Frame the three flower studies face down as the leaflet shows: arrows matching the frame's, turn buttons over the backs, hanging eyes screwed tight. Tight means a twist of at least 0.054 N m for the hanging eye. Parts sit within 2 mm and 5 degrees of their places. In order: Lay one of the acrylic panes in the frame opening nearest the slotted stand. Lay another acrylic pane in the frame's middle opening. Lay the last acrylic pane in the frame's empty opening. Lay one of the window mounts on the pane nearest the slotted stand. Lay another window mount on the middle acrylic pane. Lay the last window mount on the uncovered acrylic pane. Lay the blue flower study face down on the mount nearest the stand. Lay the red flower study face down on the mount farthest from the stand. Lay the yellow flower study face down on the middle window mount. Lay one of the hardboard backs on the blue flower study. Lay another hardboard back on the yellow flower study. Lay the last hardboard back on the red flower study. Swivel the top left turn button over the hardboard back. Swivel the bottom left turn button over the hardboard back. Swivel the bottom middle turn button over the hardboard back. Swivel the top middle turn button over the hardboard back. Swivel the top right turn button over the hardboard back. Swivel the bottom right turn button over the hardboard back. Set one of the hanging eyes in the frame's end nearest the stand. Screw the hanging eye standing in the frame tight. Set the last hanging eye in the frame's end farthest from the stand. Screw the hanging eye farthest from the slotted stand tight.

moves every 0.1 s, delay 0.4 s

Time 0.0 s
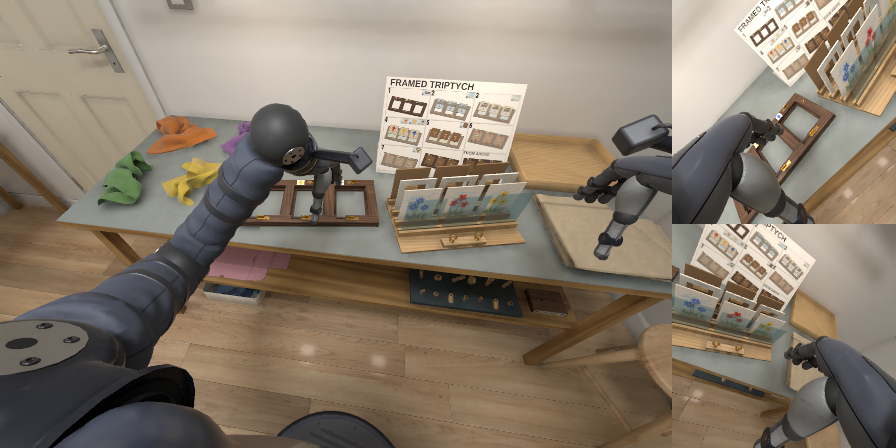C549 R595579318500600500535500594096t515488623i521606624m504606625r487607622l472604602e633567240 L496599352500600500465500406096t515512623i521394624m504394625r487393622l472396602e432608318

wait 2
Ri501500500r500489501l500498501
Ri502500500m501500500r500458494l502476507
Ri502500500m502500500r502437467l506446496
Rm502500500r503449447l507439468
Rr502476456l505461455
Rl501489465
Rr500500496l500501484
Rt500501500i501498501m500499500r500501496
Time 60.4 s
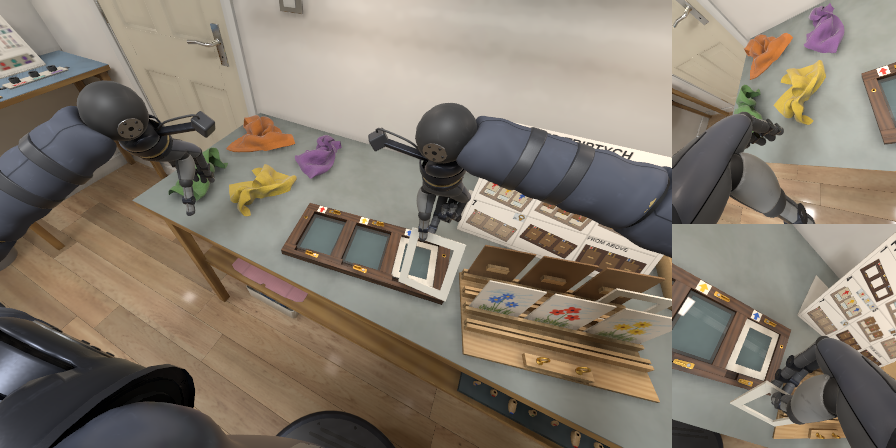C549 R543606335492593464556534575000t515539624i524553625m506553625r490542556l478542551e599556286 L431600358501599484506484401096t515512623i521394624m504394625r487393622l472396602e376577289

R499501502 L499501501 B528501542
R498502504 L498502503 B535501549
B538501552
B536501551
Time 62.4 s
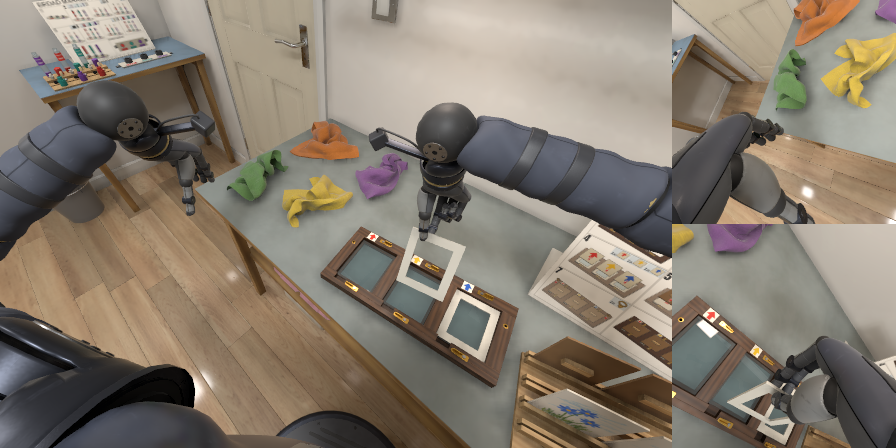C549 R543606336492593464556534575000t515539624i524553625m506553625r490542556l478542551e599556286 L431600358501599485506485401096t515512623i521394624m504394625r487393622l472396602e376577290

R497517498500500499500
R499514499t502513495i498492497r500501500
R498513499499500500500
R495513499498500501500
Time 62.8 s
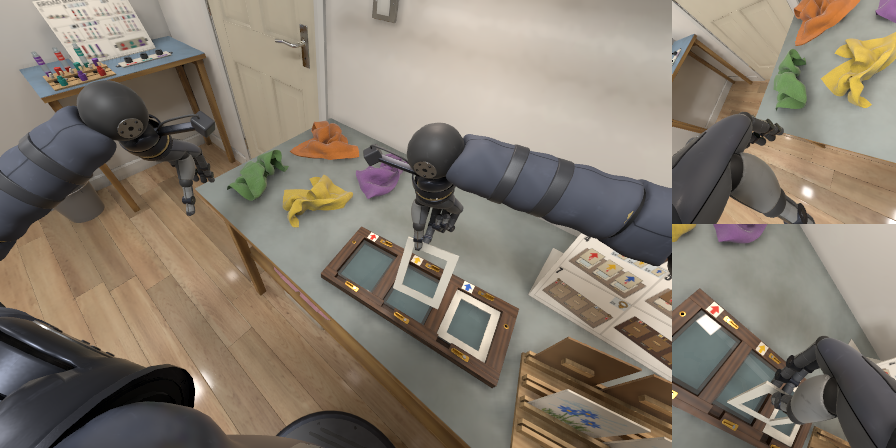C549 R542612335493593463557534575000t515539624i524553625m506553625r490542556l478542551e598560287 L431600358501599484506484401096t515512623i521394624m504394625r487393622l472396602e376577289

R494510499499500501500
R495505500
R496502501
R497500502501501501500
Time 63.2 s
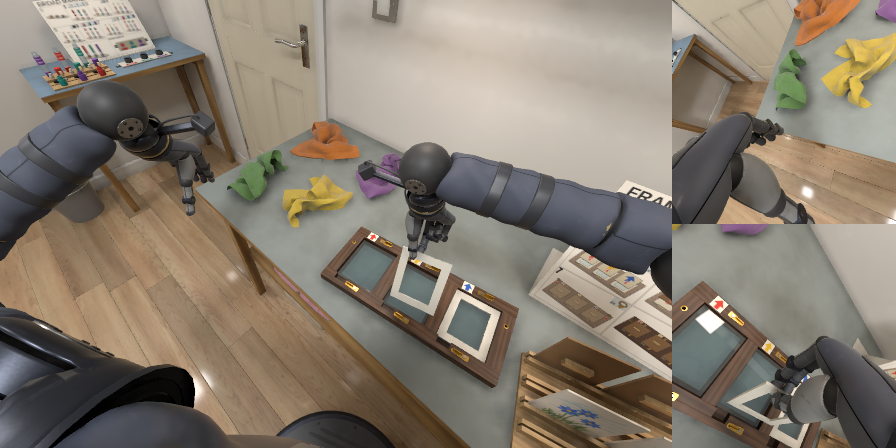C549 R541620334494592462557534574000t515539624i524552625m506553625r490543556l478542551e596564287 L431600358501599484506484401096t515512623i521394624m504394625r487393622l472396602e376577289

R500500499502502503500
R504501495504503505500
R506501492504503506500
R506501490503503506500e518502488
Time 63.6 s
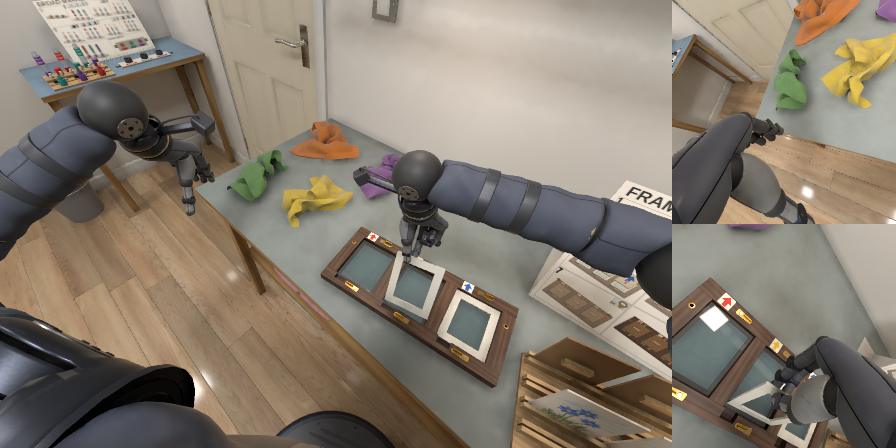C549 R539623334493592461557536574000t515539624i524552625m506553625r490543556l478542551e595565288 L431600358501599484506484401096t515512623i521394624m504394625r487393622l472396602e376577289

R505504493501502505500
R503506498498501503500t502510497i498494498m500496498
R504507503494500504500t501503499i499498499m500498499
R506506506493500505500t500499500i500501500m500501500
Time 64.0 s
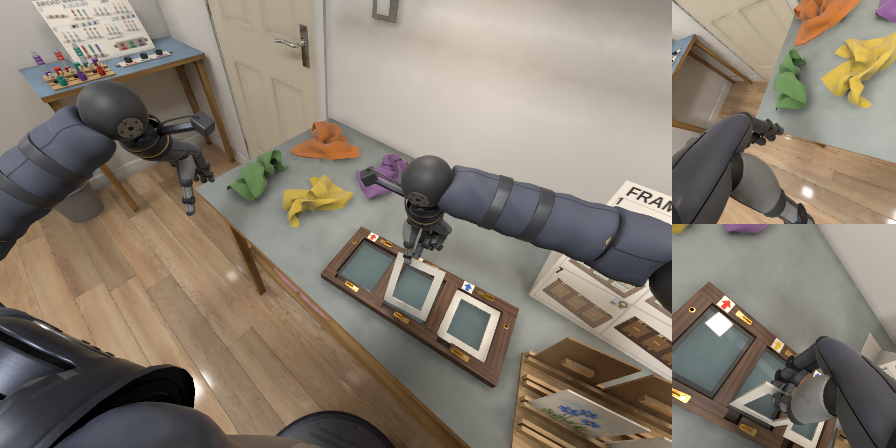C549 R539623332486593466557536574000t515539624i524552625m506553625r490543556l478542551e599567285 L431600358501599484506484401096t515512623i521394624m504394625r487393622l472396602e376577289

R507507505493500505500t500498500i501502500m500502500
R506506504495500505500t500497500i500504500m500504500
R505506505499499505500t500496500i500504500m500505500
R505507505502499505500i500505500r500498502l500499501
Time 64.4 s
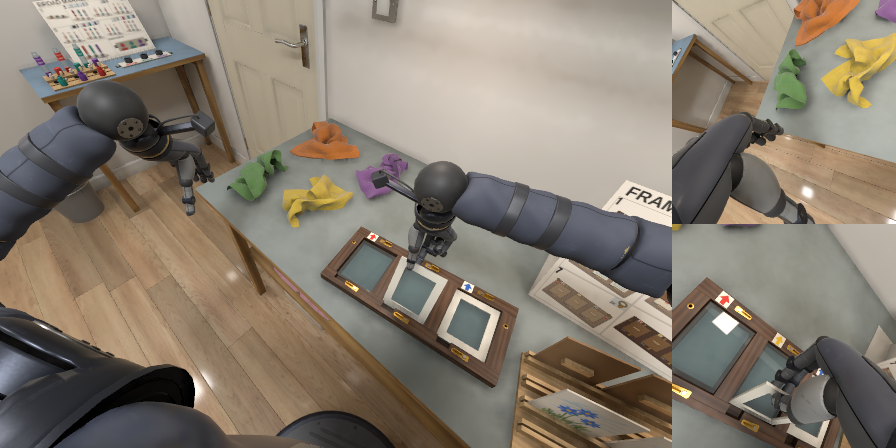C549 R541625331479591464556541572000t514538624i523552625m506553625r490543556l478542551e602568283 L431600358501599484506484401096t515512623i521394624m504394625r487393622l472396602e376577290

R507512507t500491500i500511500m500509500r500499504l501498505
R508517511501500501500t501497500i500505500m500504500l500499504
R508522512t501492500i500509500m500509500r500499506l501498504
R508525511501500500500l501498503
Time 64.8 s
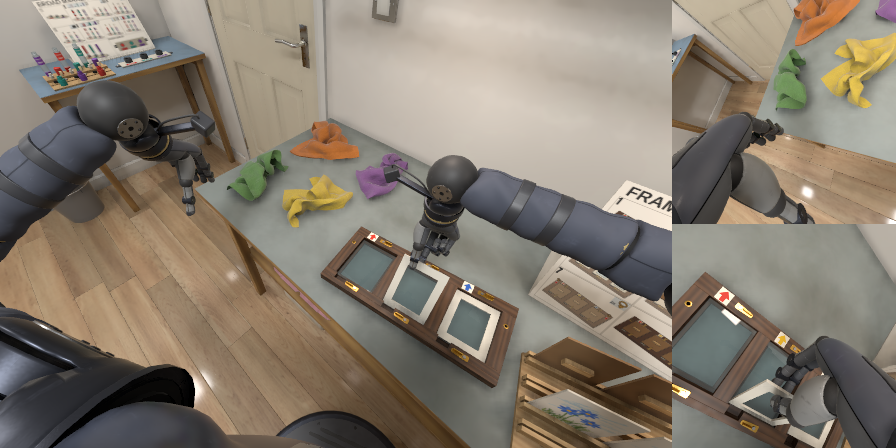C549 R543628333473586458552550569007t514535624i523556625m506557625r490543556l478542551e603571281 L431600358501599484506484401096t515512623i521394624m504394625r487393622l472396602e376577289

R506526508503500498500r500499505l501499503
R505525507505500497500r500500502e497507500
R505516507505500497500r500500502l500500502
R507506509503501498500
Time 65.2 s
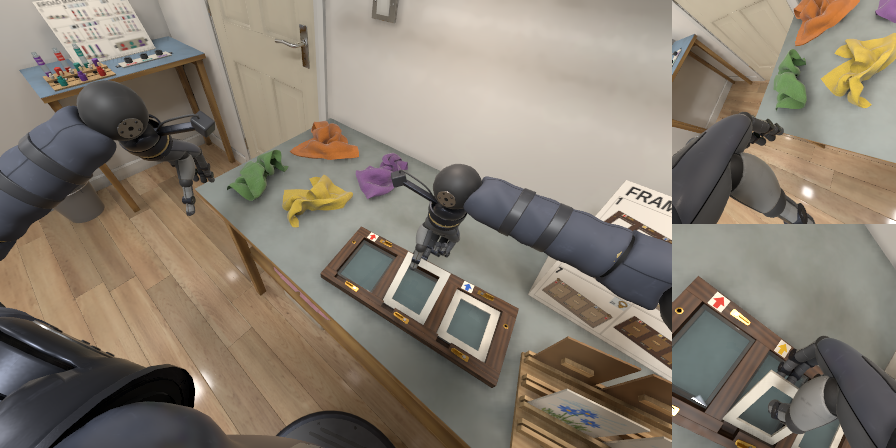C549 R546634337471586459551550570021t515529624i524564625m506564625r490541561l478540555e603574280 L431600358501599484506484401096t515512623i521394624m504394625r487393622l472396602e376577289

R507501509502501498500l500500501
R506500508502500499500t500503500i500498500m500497500
R505501506t500505499m500499500
R502501502t500503500i500497500m500498500
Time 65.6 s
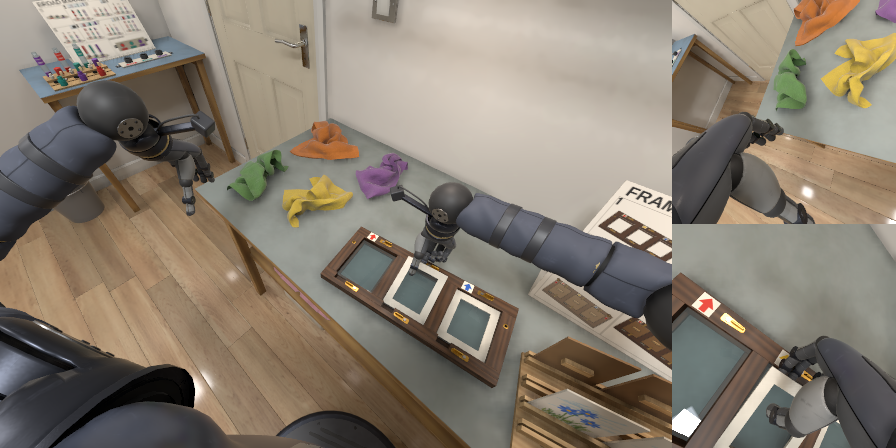C549 R549644341474589463552545572030t515524624i524569625m506569625r490540565l479539558e602578280 L431600358501599485506485401096t515512623i521394624m504394625r487393622l472396602e376577289

R497502496t500502500i500499500
R494502490501500499500t500506499i500497499m500497499r500500498l500501499
R495505477503500498500t500501500i500499500m501500500r500500501l501500500
R497506468504500497500t500505499i500497500m500498500r500500499l501500500
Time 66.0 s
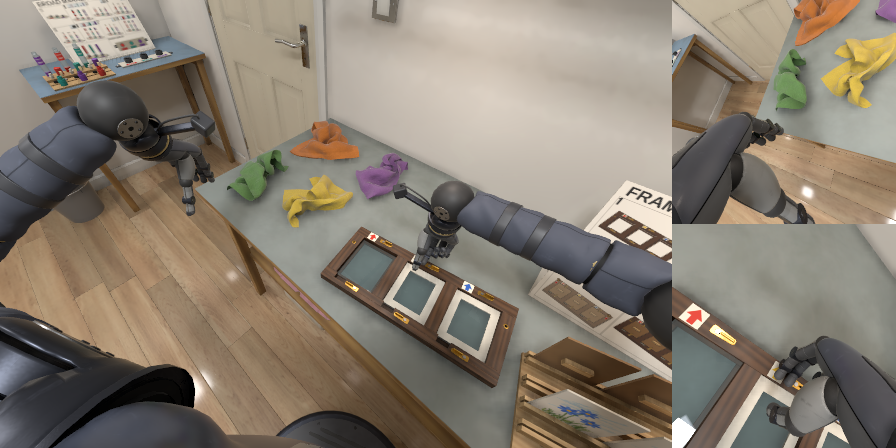C549 R552645345475590466553543573026t515526624i524568625m506568625r490540566l479539559e602578281 L431600358501599484506484401096t515512623i521394624m504394625r487393622l472396602e376577289

R499505476t500498501i500499501m500499501r500500501l500500501
R500502491t500502500i500499500m500499500
R500500499500500500500t500508498i499497499m500496499r500500498l500501498
Rt500499500i500501500m500499500r500500501l501500500
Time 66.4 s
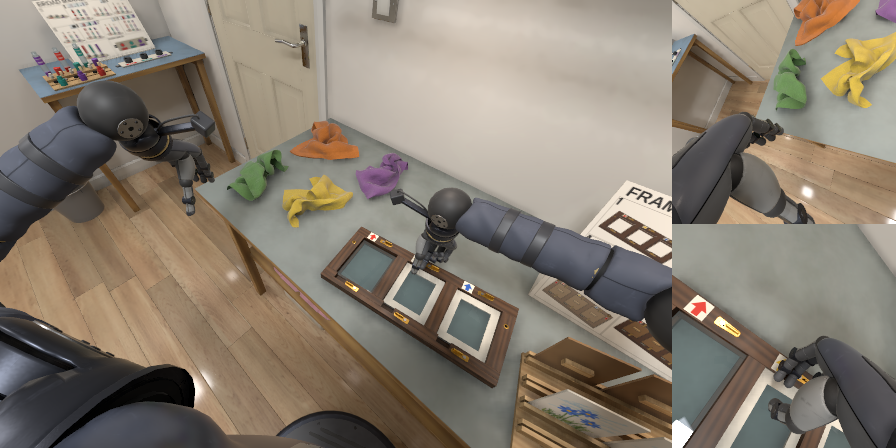C549 R550646340476592468554540574019t515531624i524565625m506566624r490540565l479539559e604579279 L431600358501599484506484401096t515512623i521394624m504394625r487393622l472396602e376577289

R500500500i500501501r500500501
R501499500i501502501r500500501
R504493497
R507484494m500501500e510490495
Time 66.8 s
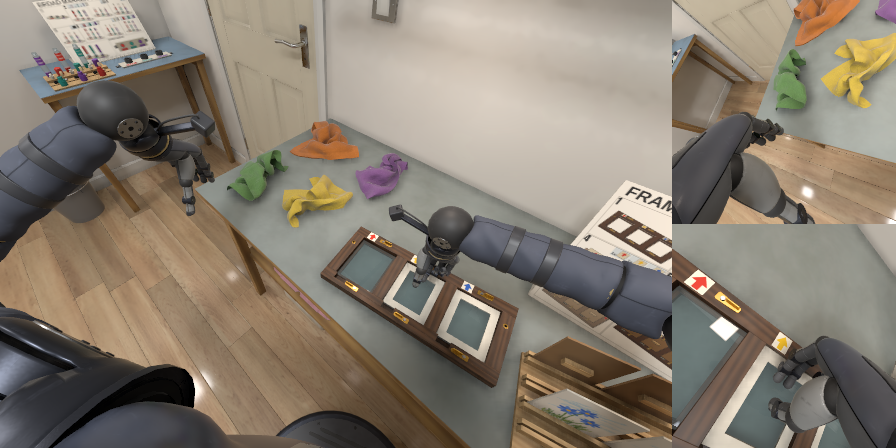C549 R550648334478593470555538575018t515531624i524564625m506565625r490540566l478539560e606580276 L431600358501599485506484401096t515512623i521394624m504394625r487393622l472396602e376577290

R508473493e512484495
R507465494e510481497
R504469496e507485498
R502478499e503489500
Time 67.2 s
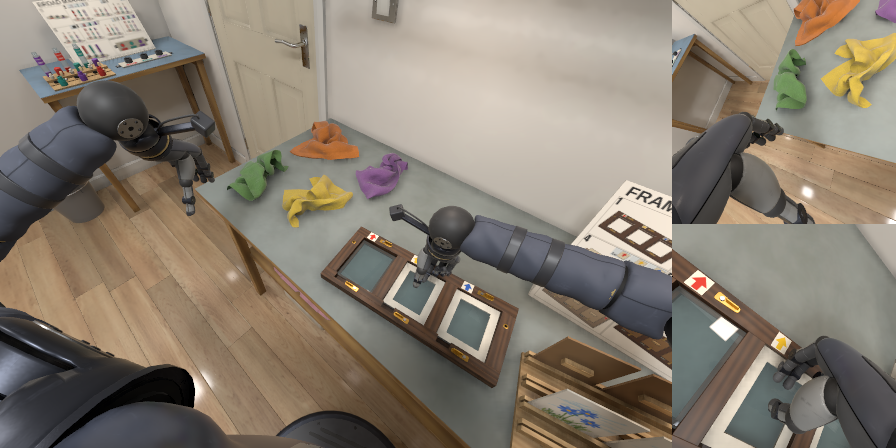C549 R550647334478593470554537575019t515530624i524564626m506564625r490540566l479539559e607579276 L431600358501599484506484401096t515512623i521394624m504394625r487393622l472396602e376577290

R500489500
hold
hold
hold
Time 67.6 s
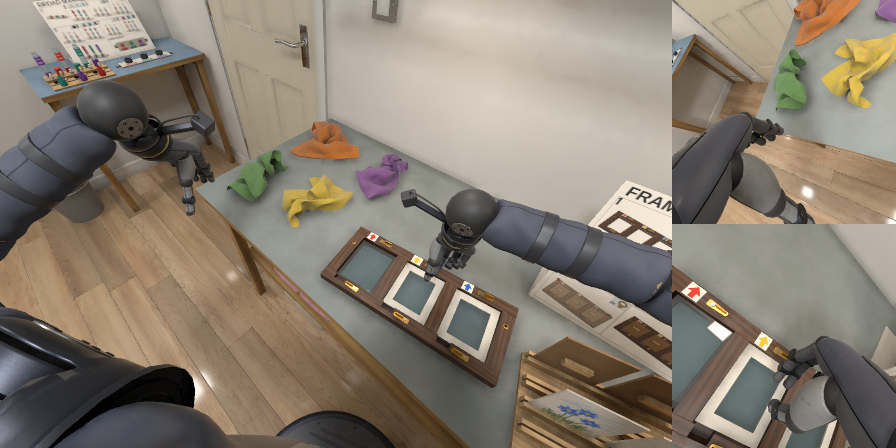C549 R553634331478593470555537575020t515530624i524564626m506564625r490540566l479539559e612573274 L431600358501599485506485401096t515512623i521394624m504394625r487393622l472396602e376577290

B497500495
B489500482
R501499499 B478501464
L501498497 B468501448
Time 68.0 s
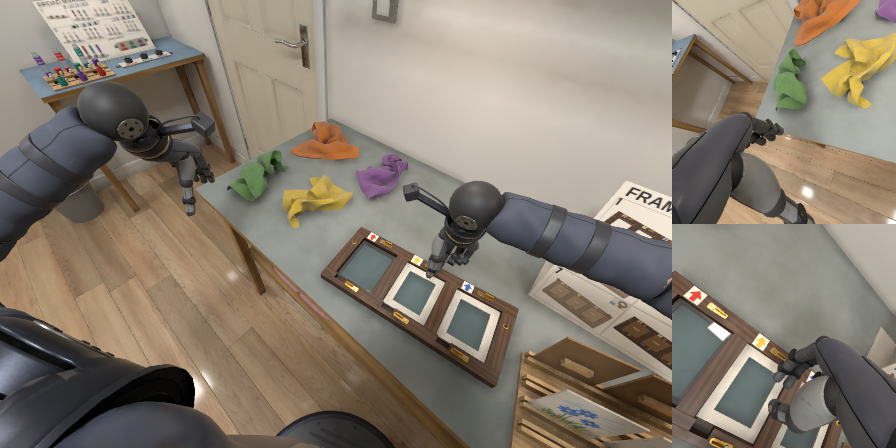C549 R553631331478593470554537575020t515530624i524564626m506565625r490540566l479539559e612571274 L431600358501599484506484401096t515512623i521394624m504394625r487393622l472396602e376577289

R502498496 L502497497 B463502440
L501498498 B462502438
B466502445
B474501459
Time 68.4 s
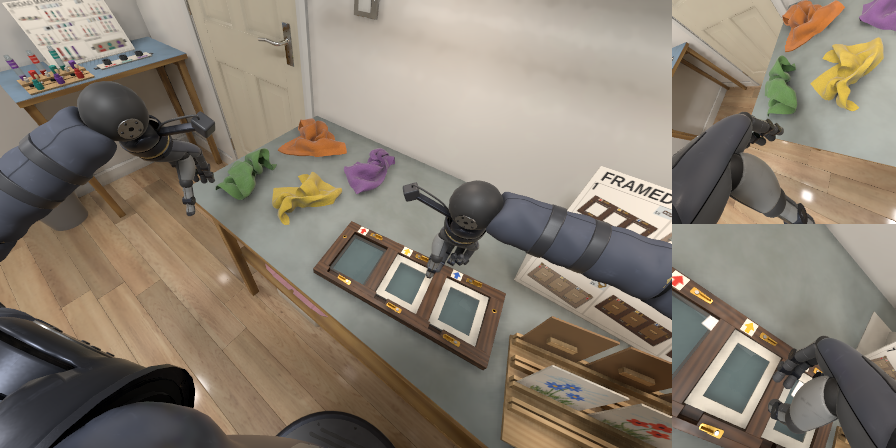C549 R553632331478593469554538575020t515530624i524565626m506565625r490540566l479539559e612571273 L431601357501599484506484401096t515512623i521394624m504394625r487393622l472396602e377577288

B485500478
R499501502 L499501502
R499501503 L498501502
hold
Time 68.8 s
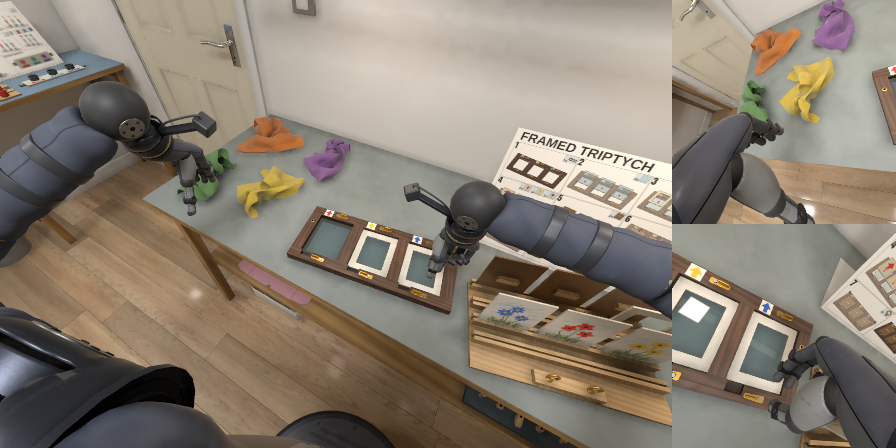C549 R553631331478593470554537575020t515530624i524564626m506565625r490540566l479539559e611571278 L431600358501599485506485401096t515512623i521394624m504394625r487393622l472396602e376576290

hold
L501499498
hold
hold
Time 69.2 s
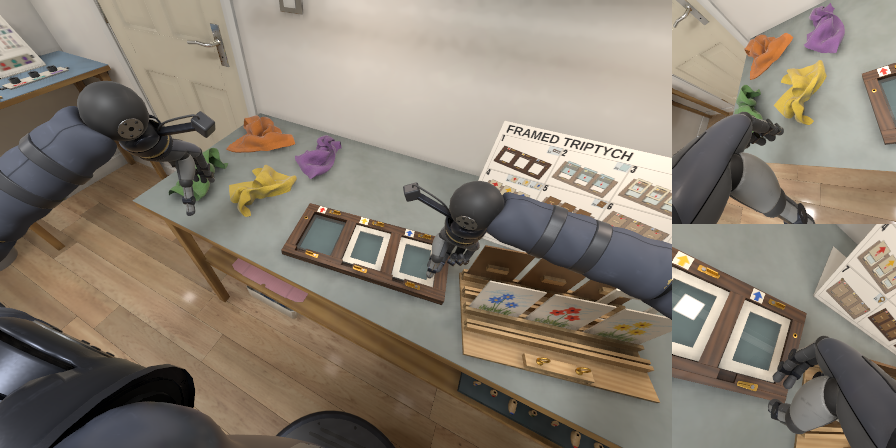C549 R553631331478593470554537575020t515530624i524564626m506565625r490540566l479539559e612571273 L431600358501599484506484401096t515512623i521394624m504394625r487393622l472396602e376577289

hold
R511488497501499499500
R523475494503497498500
R535463492504496498500
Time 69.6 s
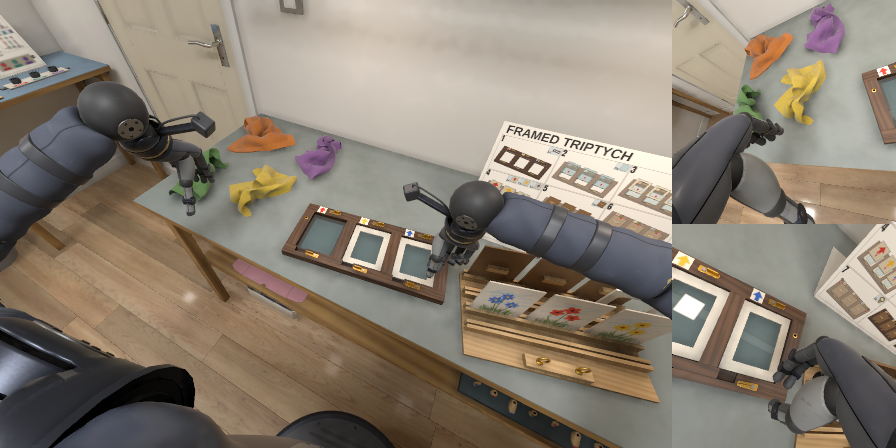C549 R553631331478593470554537575020t515530624i524564626m506565625r490540566l479539559e612571274 L431600358501599485506485401096t515512623i521394624m504394625r487393622l472396602e376577290

R542458490504495497500
R547458489505494497500
R550464488505493497500e528480458
R555474487506493497500e525484454
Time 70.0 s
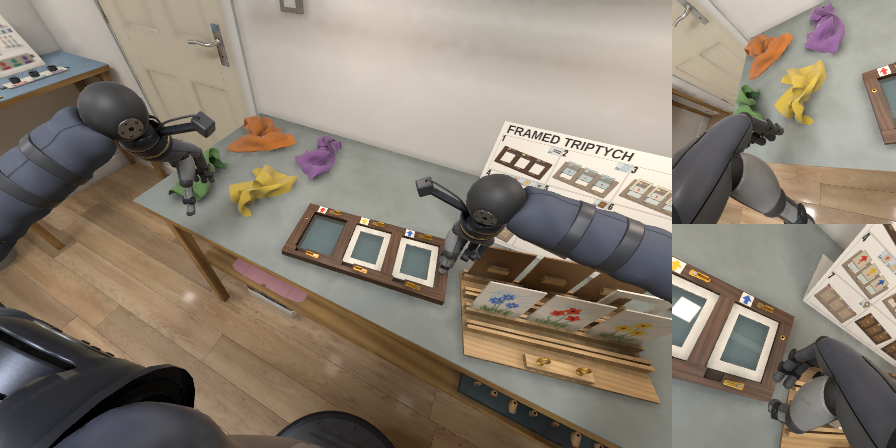C549 R560624330481594472553534578020t515530624i524565626m506565625r490540566l479539559e615568271 L431600358501599484506484401096t515512623i521394624m504394625r487393622l472396602e376577289

R559483486506493496500
R561492485507492497500
R562499485507492497500
R562506485507492497500
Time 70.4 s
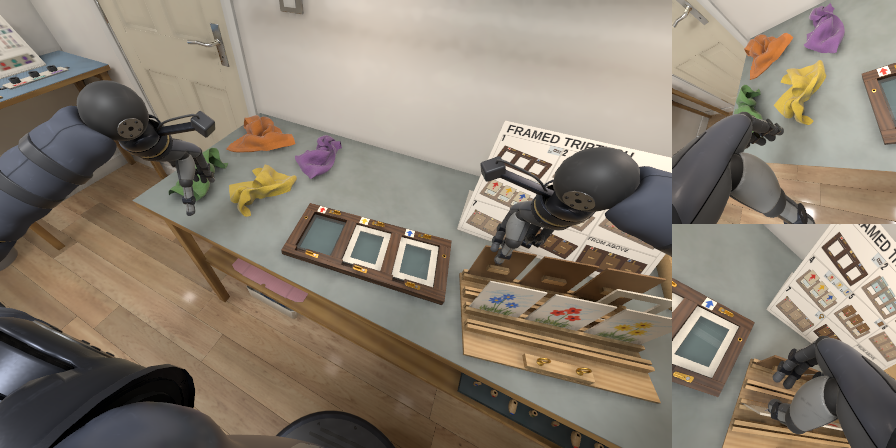C549 R580607325487597478547526585020t515530624i524565626m506565625r490540566l479539559e627559256 L431600358501599484506484401096t515512623i521394624m504394625r487393622l472396602e376576289

R562509486508492497500e506500449
R562510486508492497500
R560510485507493497500
R547509488506495498500
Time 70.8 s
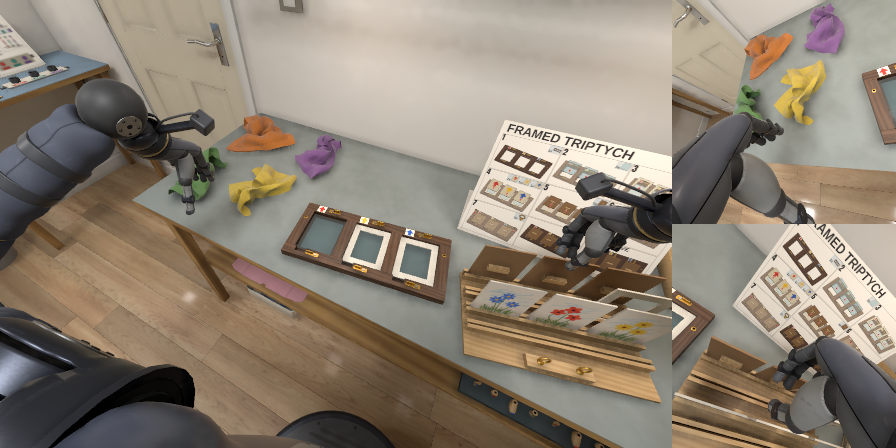C549 R607604319494599487538515592020t515530624i524565626m506565625r490540566l479539559e635558233 L431599358501599484506484401096t515512623i521394624m504394625r487393622l472396602e376576290

R531505492504496498500
R515502497502498499500
hold
R500500500
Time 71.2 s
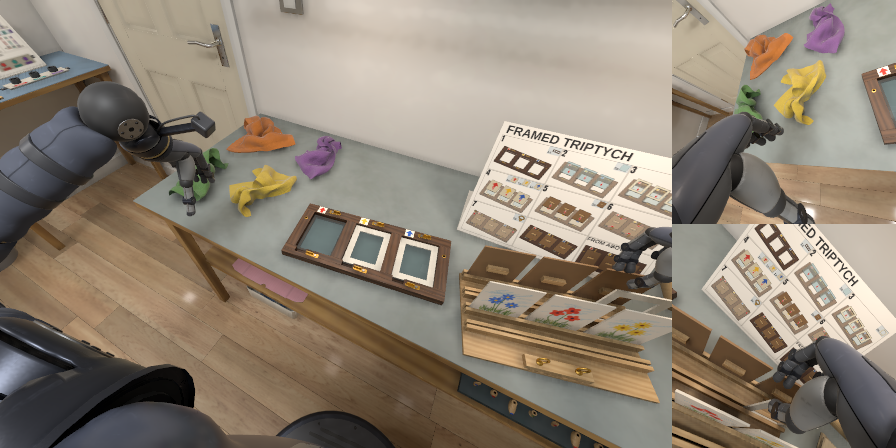C549 R633610313499600497528503596020t515530624i524565626m506565625r490540566l479539559e637559213 L431600358501599484506484401096t515512623i521394624m504394625r487393622l472396602e376577290

hold
R500502499t500503500i500496499m500496500
R500507499i499497499m500499499
R500514500i500497500m500498500
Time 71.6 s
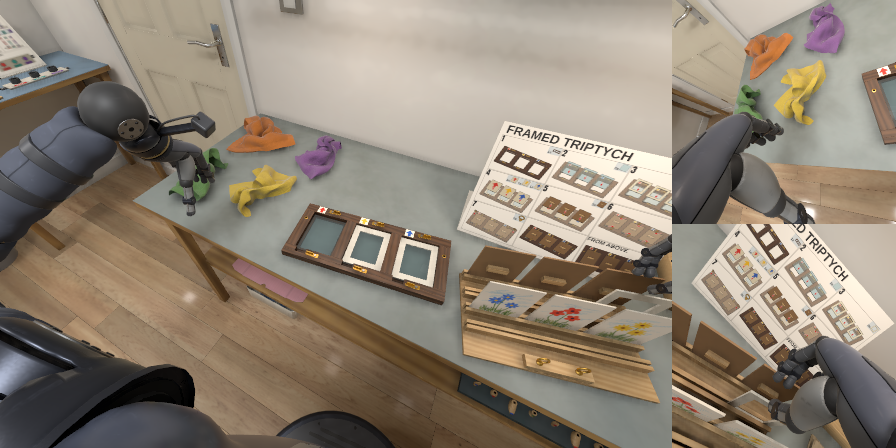C549 R639610312500600500525500597020t515530624i524565626m506565625r490540566l479539559e636559208 L431600358501599484506484401096t515512623i521394624m504394625r487393622l472396602e376577289

R500521500t500503500i500498500m500499500
R501524499t500507498i499496499m500496499r500500498l500500498
R501520498t500501500i500499500m501500500r499500500l499500500
R500513499t500504499i500497500m500498500r500500499l500500499
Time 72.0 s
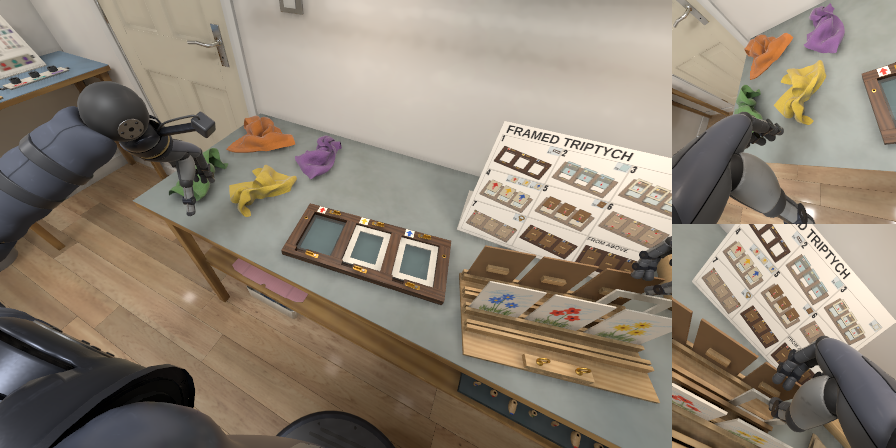C549 R639613312500600500525500597015t515532624i524562625m506562624r490540566l479539559e636559208 L431600358501599484506484401096t515512623i521394624m504394625r487393622l472396602e376577289

R500507500t500500501m500497501r500500501l500500501
R500502500t500501501i500496500
Rt500501501i500496500m500496500
Rt500503500i500496500m500495500
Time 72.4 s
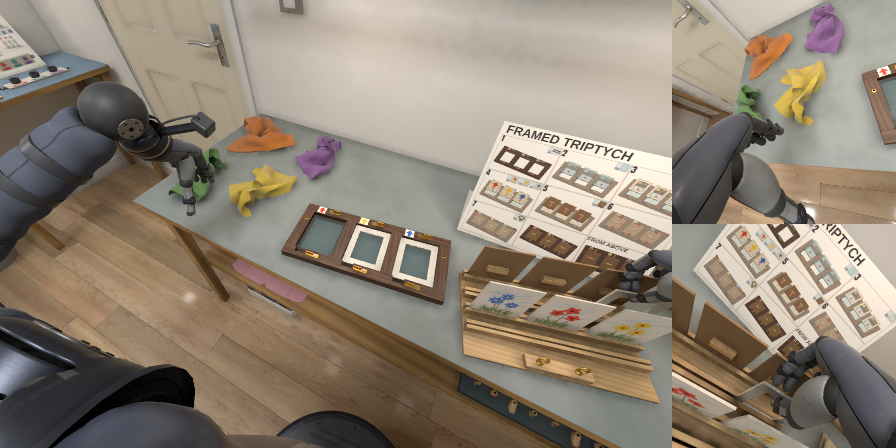C549 R639621311500600500525501597009t515536623i523559625m507561624r490540565l478539559e636561208 L431600358501599484506484401096t515512623i521394624m504394625r487393622l472396602e376577289

Rt500504500i500496500m500495500
Rt499500500i500499500m500495500
Rt500504499i499499499m500499499
Rt501510496i499497498m500498498r500500498l500500498
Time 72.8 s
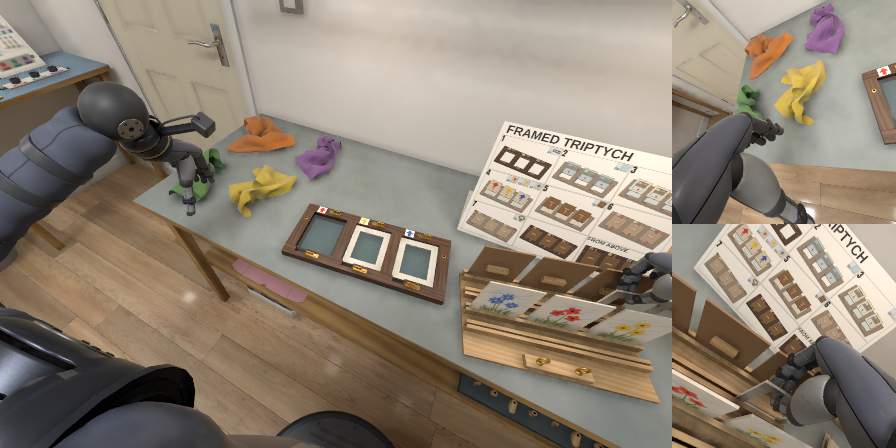C549 R639623311500600500525500597003t515537624i524555625m506556625r490540566l479539559e636561208 L431600358501599484506484401096t515512623i521394624m504394625r487393622l472396602e376577289

Rt502515494i499494498m499496497r500500497l501500497
Rm499494497
Ri498493498r500500497l501501497
Rt501512496i498493497r500500497
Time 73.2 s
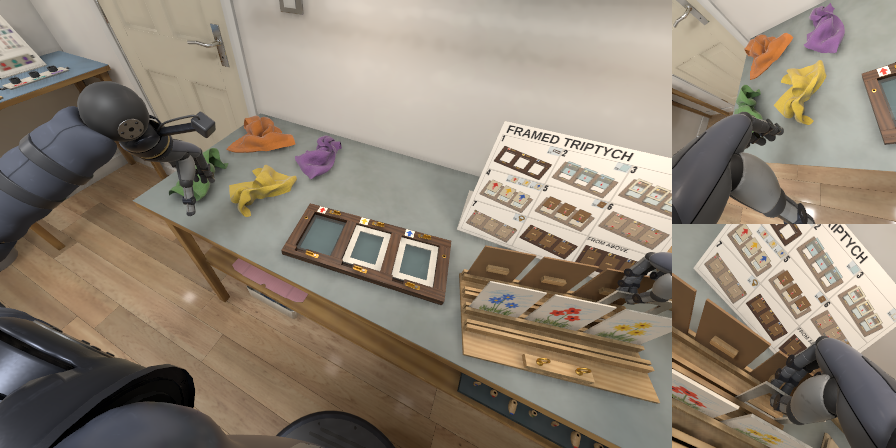C549 R639622311500600500525500597001t515538625i523554625m507554625r490540566l479539559e636561208 L431600358501599484506484401096t515512623i521394624m504394625r487393622l472396602e376577289

Rl500500498
Rr500500497l500500498
R500499500
R500492500t501513495i499494498r500501497l500501498
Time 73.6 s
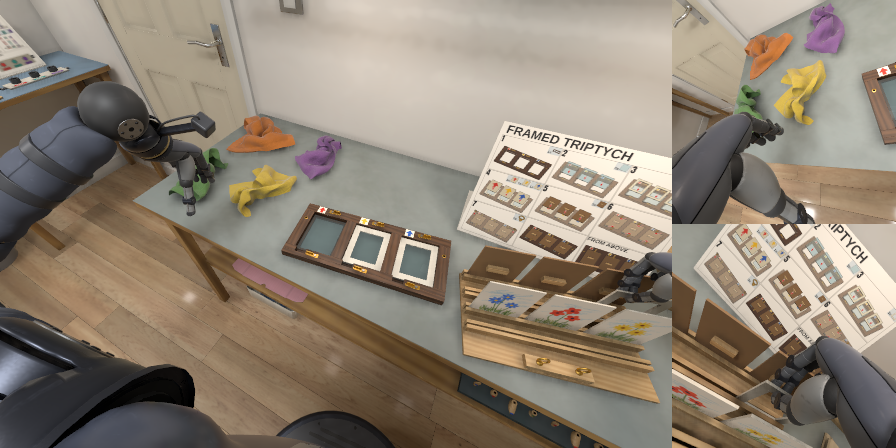C549 R639623311500600500525500597000t515539624i524553625m506554625r490540562l479540556e636561208 L431600358501599484506484401096t515512623i521394624m504394625r487393622l472396602e376577289

R499484500
R498477500
R493475502r500501499l500501499
R474482507
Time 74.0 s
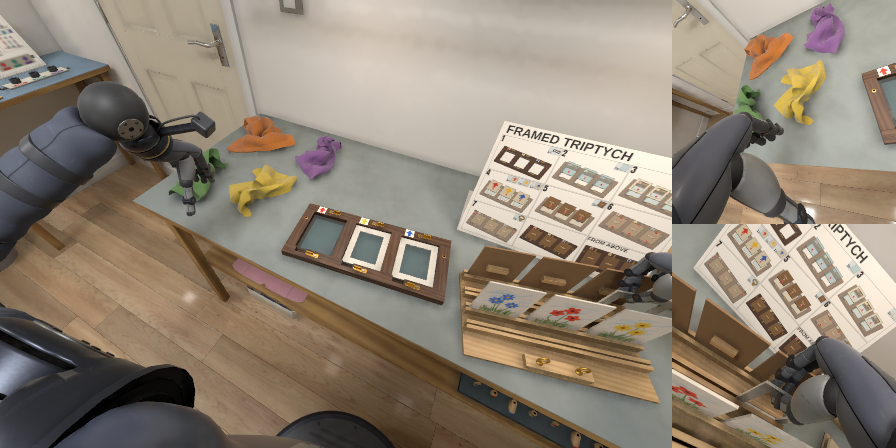C549 R639622311500600500525500597000t515539624i524553625m506553625r490540559l479540553e636561208 L431600358501599484506484401096t515512623i521394624m504394625r487393622l472396602e376577289

R453491512e502497517
R442497515r499501499e501500525
R438497516e500504532
R437498516e498505539
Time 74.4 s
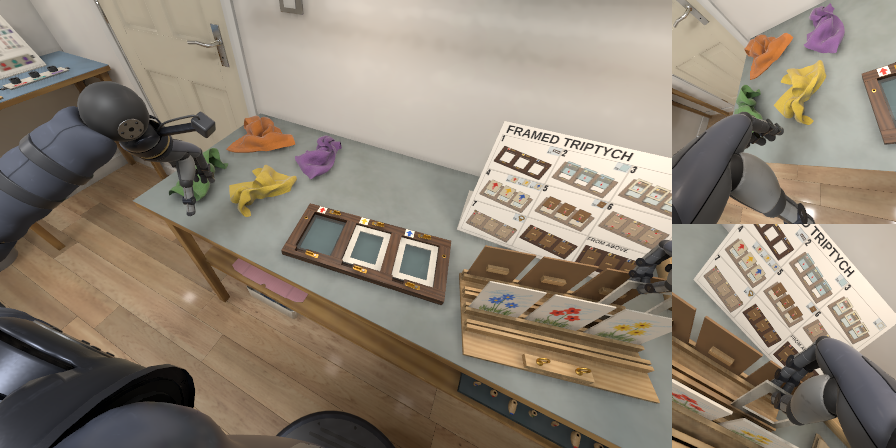C549 R637613312500600500526500597000t515540624i524553625m506554625r490541557l478541552e636560208 L431600358501599485506484401096t515512623i521394624m504394625r487393622l472396602e376577290

R438498516e496505543
R438498516e493505547
R437499516e489506551
R437499516e484504555
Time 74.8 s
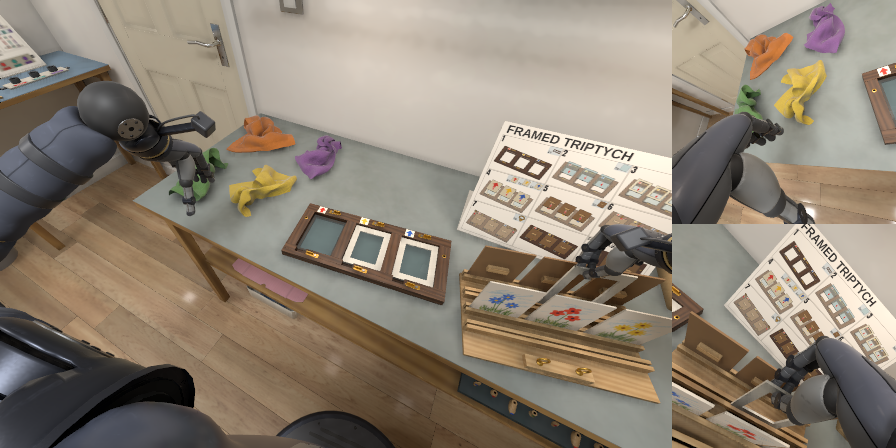C549 R612611318500600500525500597000t515540624i524553625m506554625r490542556l478542551e637560218 L431600358501599484506484401096t515512623i521394624m504394625r487393622l472396602e376577289

R437498516
R438497516
R438497518499502500500
R439498521495505500500
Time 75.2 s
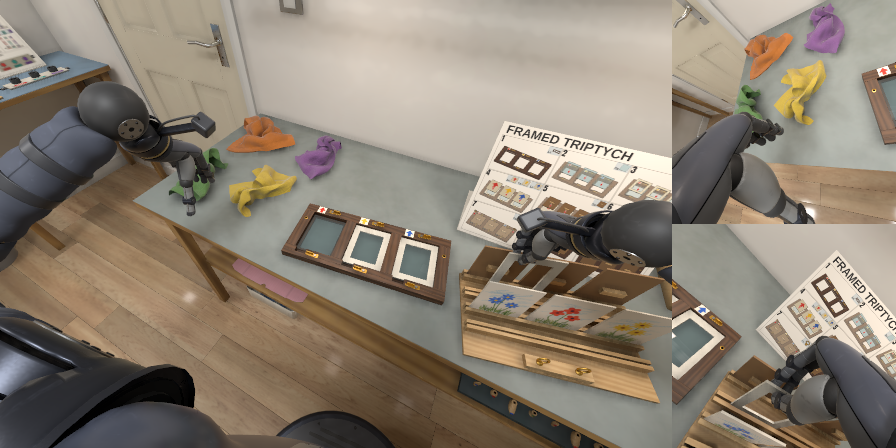C549 R585610325500600500525500597000t515540624i524553625m506554625r490542556l478542551e634562238 L431600358501599485506485401096t515512623i521394624m504394625r487393622l472396602e376577289

R441497526491508499500e445496562
R443496530487512499500e435492559
R444496532485514500500e428492552
R445495532485515501500e426491542
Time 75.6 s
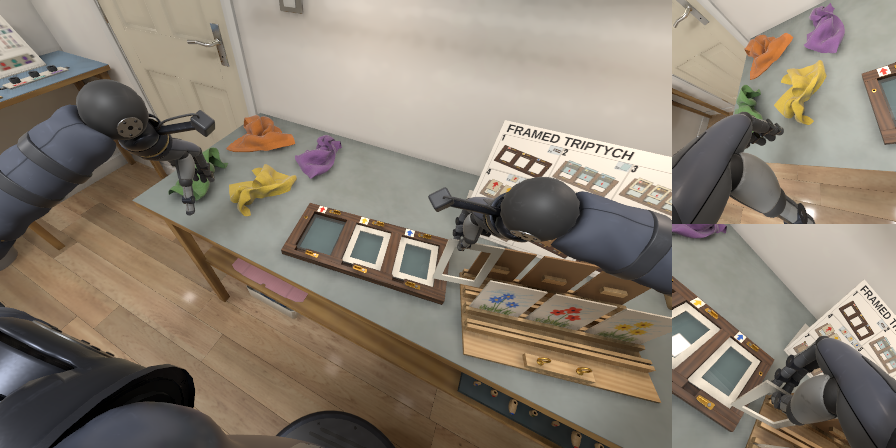C549 R558609333500600498527502596000t515540624i524553625m506554625r490542556l478542551e622564263 L431599358500599485506485401096t515512623i521394624m504394625r487393622l472396602e376576290

R448495530486514501500e426488532
R459496523489511501500e437483522
R471498517492508501500e454484512
R486498510496505501500e474490504
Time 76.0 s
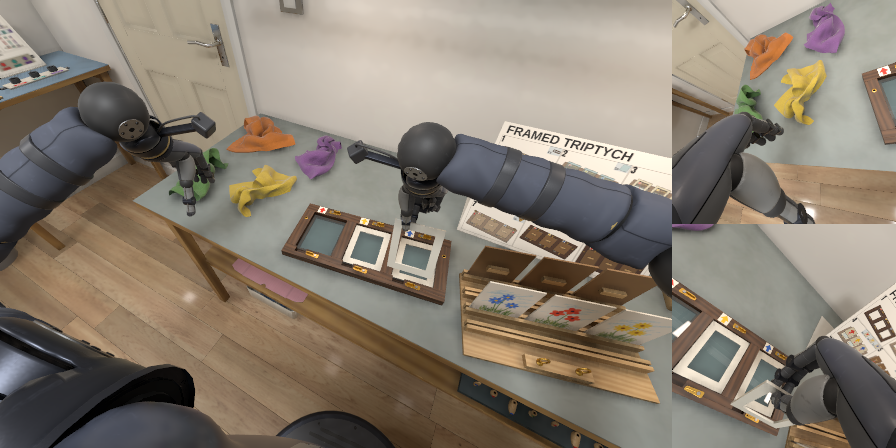C549 R534608345498598478544520587000t515540624i524553625m506554625r490542556l478542551e596562288 L431600358501599484506484401096t515512623i521394624m504394625r487393622l472396602e376577289

hold
hold
hold
Rt501512496i498493497r500501499l500500499
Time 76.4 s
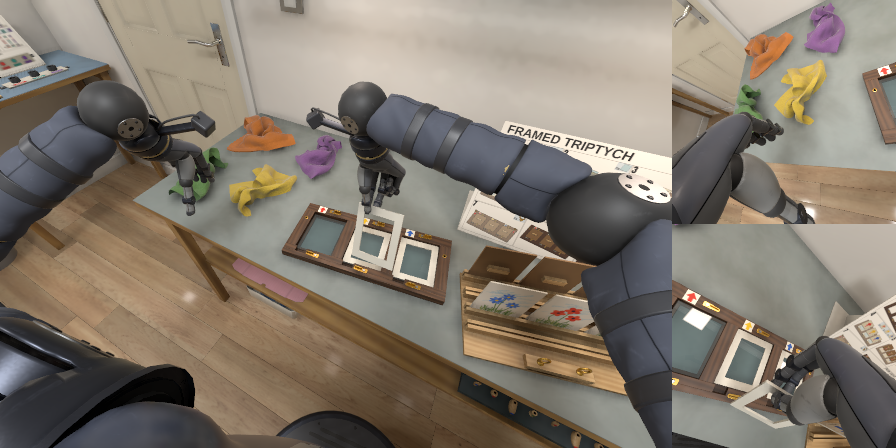C549 R518606354492593463556534575000t515540624i524553625m506554625r490542556l478542551e569556298 L431600358501599484506484401096t515512623i521394624m504394625r487393622l472396602e377577289

B505500508
B515500524
R500501501 L500501501 B526501543
R499502504 L499502503 B534502559
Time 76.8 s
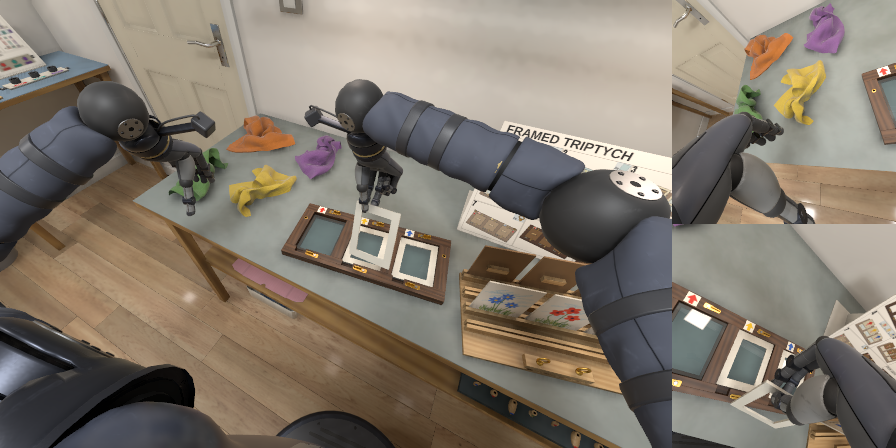C549 R517606355492593463557535575000t515540624i524553625m506554625r490542556l478542551e567555298 L431600358501599484506484401096t515512623i521394624m504394625r487393622l472396602e376577289

B538503566
B537503564
B532502555
B523502539
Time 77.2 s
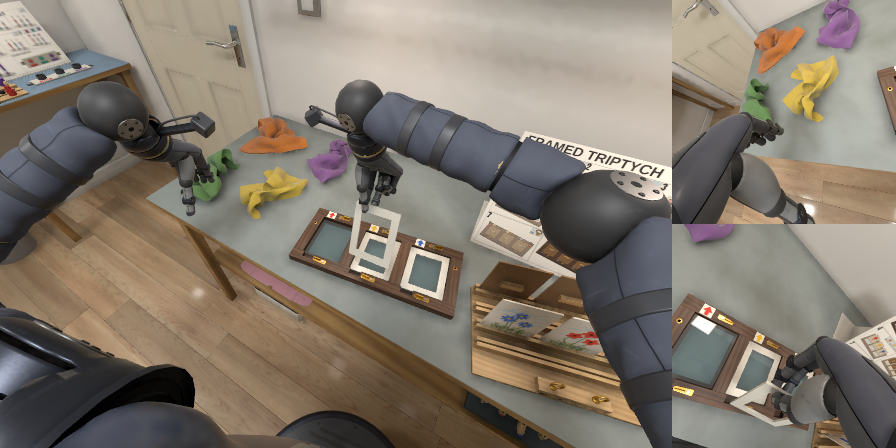C549 R517606355491593464557534575000t515539624i524553625m506553625r490543556l478542550e567555296 L431600358500599485506485401096t515512623i521394624m504394625r487393622l472396602e377577291

B512501521
R501499497 L501498498
hold
hold
